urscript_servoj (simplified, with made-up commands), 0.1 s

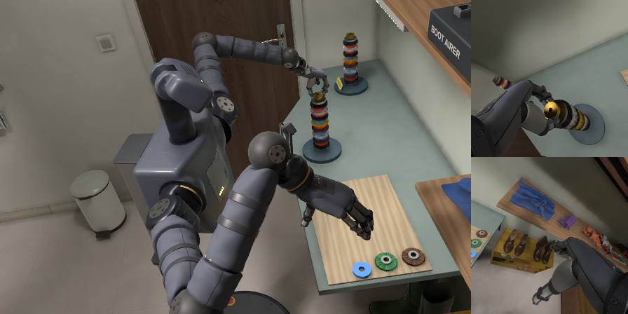R joints 113 60 -64 109 -92 106 -133, 460 -280 581, 0 0 -100, 100 0 0, 96, tips 15 -12 123, 21 106 124, 4 106 125, -13 107 122, -28 104 102. L joints 50 119 -70 108 76 -40 45, 340 646 296, -1 0 -100, -79 -62 0, 29, tips 16 -25 124, 23 -69 125, 5 -69 125, -10 -40 60, -21 -40 54. Torso joints 797. Camera 511 -873 1256, -28 73 -62, 96 21 -18
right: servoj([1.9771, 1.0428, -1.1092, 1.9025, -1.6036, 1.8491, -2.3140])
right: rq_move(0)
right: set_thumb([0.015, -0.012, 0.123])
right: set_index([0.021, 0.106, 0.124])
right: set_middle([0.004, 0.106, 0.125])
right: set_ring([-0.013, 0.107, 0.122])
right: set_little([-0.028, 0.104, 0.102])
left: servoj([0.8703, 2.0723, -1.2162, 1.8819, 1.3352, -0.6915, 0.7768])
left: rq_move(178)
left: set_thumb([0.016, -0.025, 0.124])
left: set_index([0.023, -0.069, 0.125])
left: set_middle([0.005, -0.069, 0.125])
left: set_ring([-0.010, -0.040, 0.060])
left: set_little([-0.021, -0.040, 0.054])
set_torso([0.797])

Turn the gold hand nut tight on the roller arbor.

left: servoj([0.9223, 2.0729, -1.2684, 1.8011, 1.6648, -0.6057, 0.2228])
left: rq_move(217)
left: set_thumb([0.018, -0.051, 0.115])
left: set_index([0.022, -0.055, 0.121])
left: set_middle([0.005, -0.055, 0.120])
left: set_ring([-0.010, -0.041, 0.058])
left: set_little([-0.021, -0.040, 0.053])
